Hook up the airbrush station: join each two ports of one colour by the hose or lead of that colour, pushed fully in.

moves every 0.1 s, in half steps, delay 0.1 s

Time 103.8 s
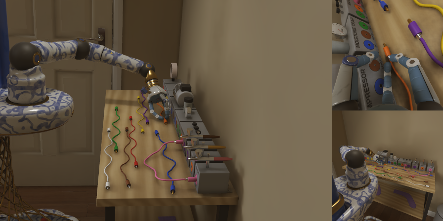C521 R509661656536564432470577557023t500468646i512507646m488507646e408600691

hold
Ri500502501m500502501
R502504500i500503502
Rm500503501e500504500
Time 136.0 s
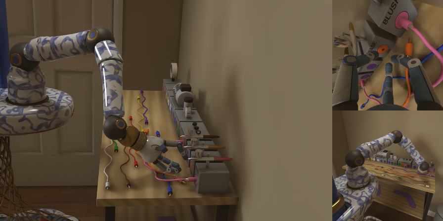C521 R519656536583554515447584490025t500468646i512510646m488510646e447568584

hold
Ri500499500
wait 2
R498498500500504508500
R498494500499510514500
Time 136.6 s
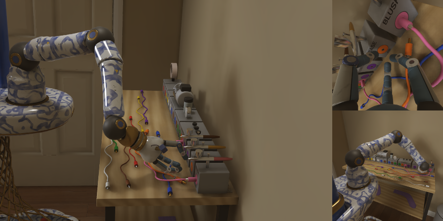C521 R519656536582555515446584490023t500468646i512507647m488507647e447568584

R498492500497512516500
R498492500497510516500
R502496500500506510500t500498501
Rt500495502
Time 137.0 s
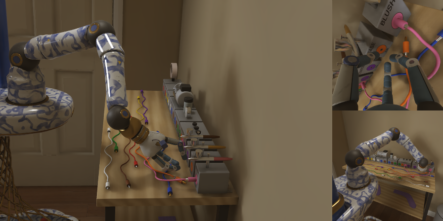C521 R518654535577563508437577493022t500471646i512507647m488507647e448564589

Rt500493502
Rt500491501
Rt500491501
Rt500491500
R506498501500500502500i511506500m489506500
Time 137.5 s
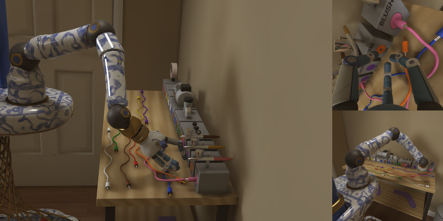C521 R518654535577564508437577494024t500468647i512507647m488507647e448563589

Rt500493499i510506499m490506499
Rt500494500i511507499m489507499
Rt500495501i514508500m486508500
Rt500496502
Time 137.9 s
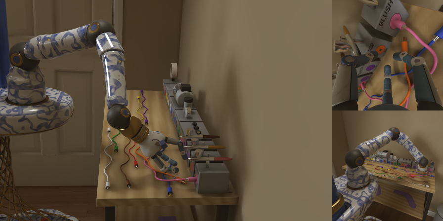C521 R517654535577564507436577494038t500467645i521512646m479512646e448563589

Rt500497503
Rt500498503
hold
Rt500498501
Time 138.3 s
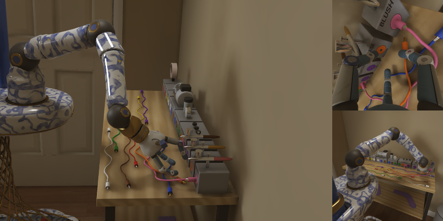C521 R518654535577564507437577494055t500468648i532518647m468518647e448563589

Rt500498499
Rt500498497
Rt500497496
Rt500496497
R501498504t500494500
R487482503498500508500t500492503
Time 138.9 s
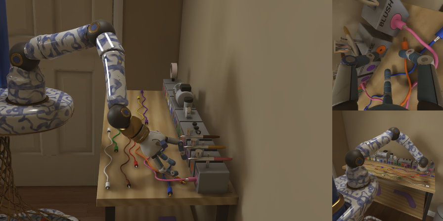C521 R518654535576564507436577494054t500470643i532519647m468519647e448563589

R471464500497500516500t500491506
R462448498497498524500t500494506
R460438496497498532500t500502503
R466442495498500530500t500506499
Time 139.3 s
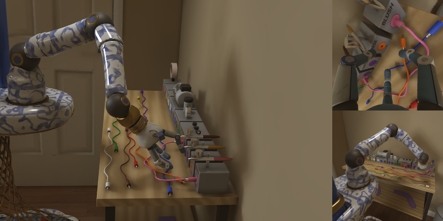C521 R512647535570571507429570493060t500461649i532519647m468519647e445556593

R474456497497500522500t500506497
R486480497499500512500
R496496499
R500502500500500502500
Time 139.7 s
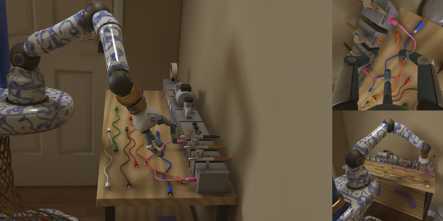C521 R506638534557582506419558492055t500467647i532519647m468519647e443549597

hold
Ri491495500m509495500
Ri489494502m511494502
Ri489494502m511494502
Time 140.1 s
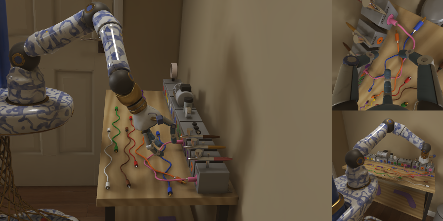C521 R506638534557582505418557492049t500468647i528516647m472516647e443549598

Ri488493500m513493500
Ri489493498m511493498
Ri492495498m508495498
hold
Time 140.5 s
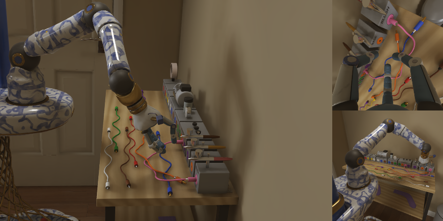C521 R506638534557582505418557492030t500468647i516509648m484509648e443549598

hold
hold
hold
R500508500501510496500
R502514502499520494500
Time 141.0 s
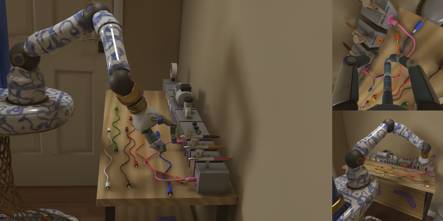C521 R506638534557582505418557492024t500468647i512507647m488507647e443549598

R501518504500526492500
R502520502500532490500
R500524500499536487500
R501524504496536489500
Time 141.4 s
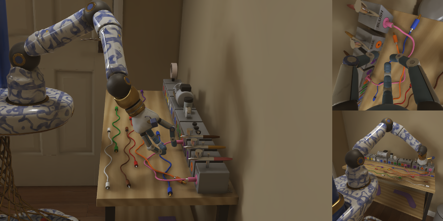C521 R507641534562578494422562507024t500468647i512507647m488507647e443548601

R501524504496536491500
R502524502496536489500
R502524502494536489500
R502522502494536491500
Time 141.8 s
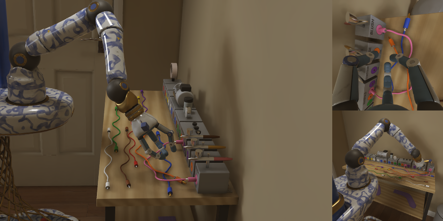C521 R507645534564573476432569526024t500468647i512507647m488507647e444549608

R503522503494536491500
R503522503494534491500
R502524502493526494500
R502520500495518497500
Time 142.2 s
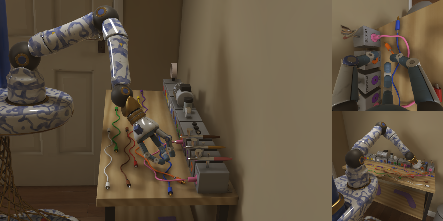C521 R508650534560567456446575540024t500468647i512507647m488507647e448555619

R502514498497510497500
hold
hold
hold
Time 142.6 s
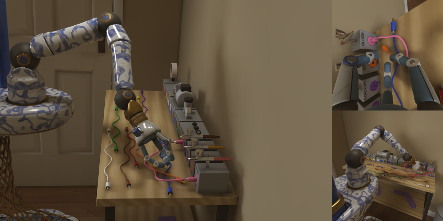C521 R508652534558564450451577542024t500468647i512507647m488507647e450561624

R515506489
R530510476
R538512467
R537514469
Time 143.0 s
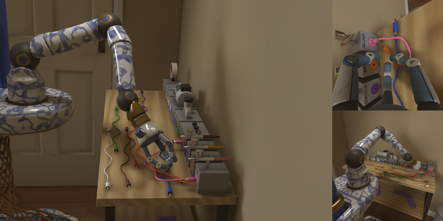C521 R511653531558564450451577542024t500468647i512507647m488507647e451562621

R532520474500498500500
R523524480
R512524490
R504520499500498498500
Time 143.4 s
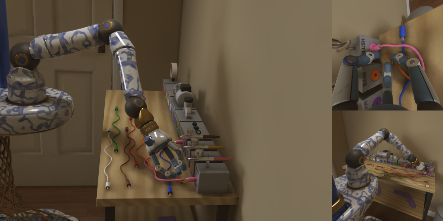C521 R518657526558565450451576542024t500468647i512507647m488507647e453566614

R507512508500492498500
R511506515500486500500
R514504519500484500500
R516502520500484500500i499500500
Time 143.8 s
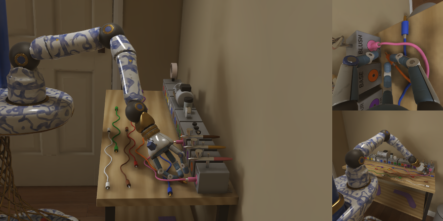C521 R520659527561564454449576539024t500468647i512507647m488507647e454569613

R516502520500484500500i498500500
R514502519500486500500i497501500
R503500517500490500500
R489498512i498502500
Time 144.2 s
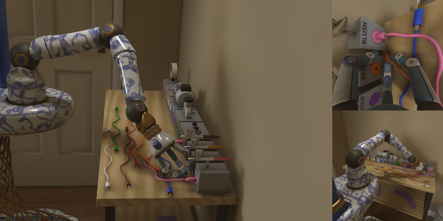C521 R523659531565564460445576533024t500468647i511506647m488507647e454569613

R482502508i499502500
R482508508i501501500
R486512509i502500500
R491514506i502499500
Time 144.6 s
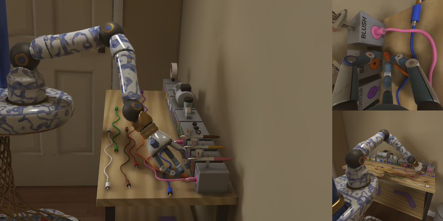C521 R520659534566564462444577532023t500468647i510508647m488507647e453568615

R495512503
R498510500
hold
hold
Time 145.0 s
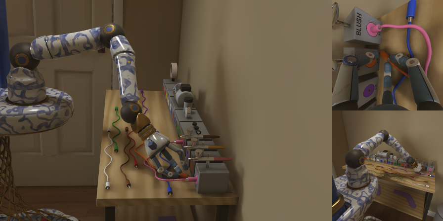C521 R519661535566564462444577532024t500468647i512506646m488506646e454569616

R500504500i500502501m501502501
hold
Ri501503502m502503501
Ri491498498m510498497
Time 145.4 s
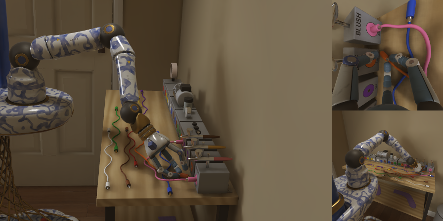C521 R519661535566564462444577532023t500468647i512506647m488506647e454569616

Ri484494495m514495495
Rm512496495
Ri487497495
Ri487498495m513498495
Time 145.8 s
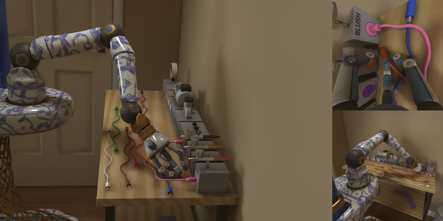C521 R519662535566564462444576532018t500468647i508503647m490504647e454570616

Rm514498495
hold
hold
Ri487498494m514497494
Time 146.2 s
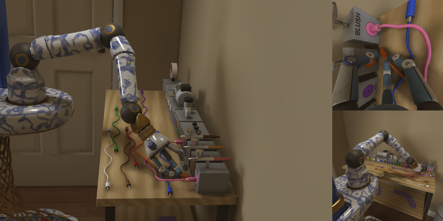C521 R519662535566564462444576532017t500468647i508503648m491503648e454570616

hold
hold
R492486507
R487470512
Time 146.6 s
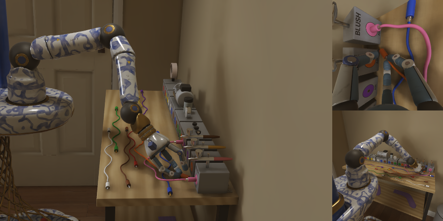C521 R519662535566564462444577532017t500468647i508503648m492503648e454570616

R488464510
R492470507
R497484503
R498496502
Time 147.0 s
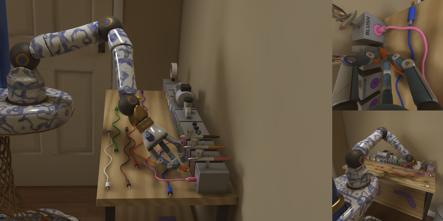C521 R517654537566564462444577532017t500468647i508503648m492503648e452563619

hold
R500502500
R498502500
R486498497500494498500
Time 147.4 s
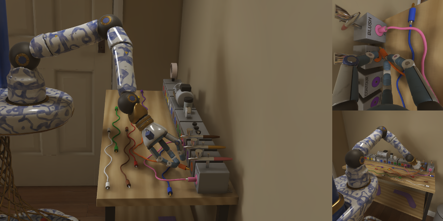C521 R516654537566564462444577532017t500468647i508503648m492503648e451562619

R475492495500488498500
R475494493502476500500
R483500494502466500500
R489502494500462498500
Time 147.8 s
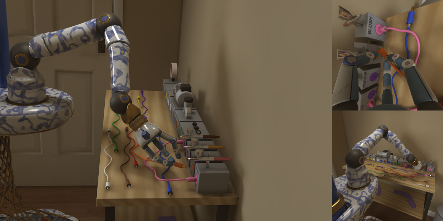C521 R512652536571564471440577524017t500468647i508503648m492503648e451560615

R489502494500460498500
R489502494500460500500
R489504494502460500500
R491504496502462498500
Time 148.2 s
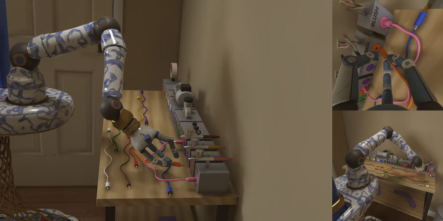C521 R510652536576564493436577506017t500468647i508503648m492503648e451562604

R495506495500464498500
R511512496500474500500
R523514499500486500500
R518510502
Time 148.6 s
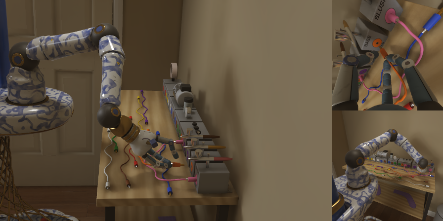C521 R511654535576564510437577492017t500468647i508503648m492503648e450567595

hold
hold
hold
hold
R511498498
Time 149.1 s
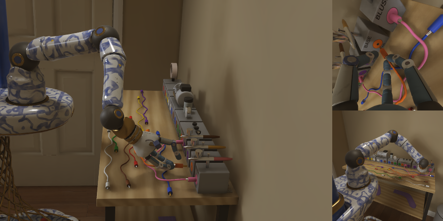C521 R512655535576564511437577491017t500468647i508503648m492503648e451568594

R521496496
R516502499
R509506504
R507508506
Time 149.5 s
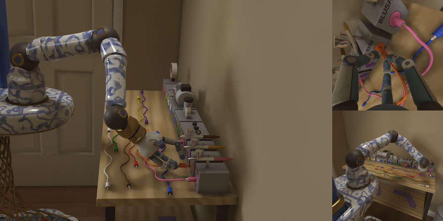C521 R515654535576564511437577491017t500468647i508503648m492503648e451569594

R505508505
R505510505
R505508503
R506504501
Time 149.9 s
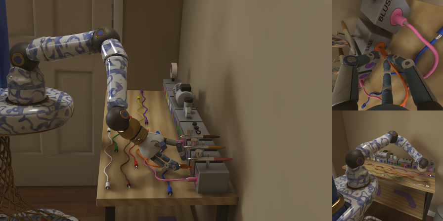C521 R517656536576564511437577491017t500468647i508503648m492503648e451570594

R506500499500498498500
R509500496500492498500
R511500494500490498500
R509500496500492498500
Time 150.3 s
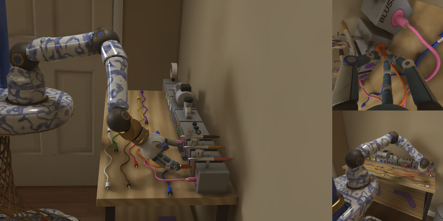C521 R518656536576563513438577489017t500468647i508503648m492503648e451571593

hold
hold
R512502502
R518502504
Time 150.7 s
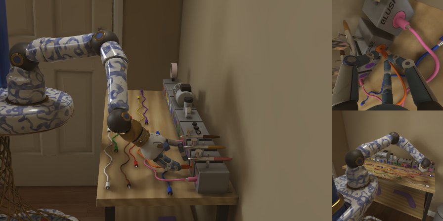C521 R518655535576563515438578488017t500468647i508504648m492504648e451572591

R522502505
R523504505t500497500
R527502508
R531502509
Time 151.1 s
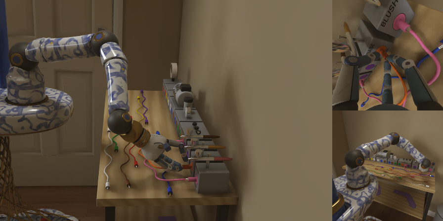C521 R519655535577562515439578488015t500472646i508505649m492505648e451572590

Rt500494501
Rt500490502
Rt500486502
Rt500484502
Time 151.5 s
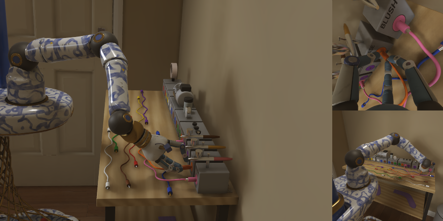C521 R520655534577562516439578489018t500471646i507507649m490507649e451573590

Rt500484502
Rt500492501
R523500515497498497500
R525500518499498485500
